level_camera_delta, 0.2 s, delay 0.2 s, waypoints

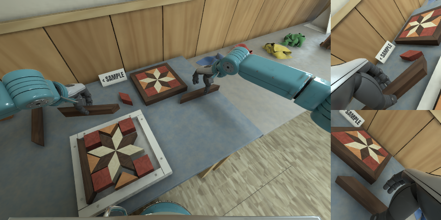R 164 462 489, 0 100 0, -43 0 90, 63, tips 15 8 125, 21 86 126, 4 86 126. L -289 413 326, -1 100 0, 10 0 -99, 19, tips 15 -27 124, 22 -61 125, 4 -62 125. Base. Camera 518, 0 80 61, 100 0 0

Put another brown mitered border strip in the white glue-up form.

R500500500500500500501t500500500i500500500m500501500 L547504479500467499486t501484496i499510496m500505498 B500499500
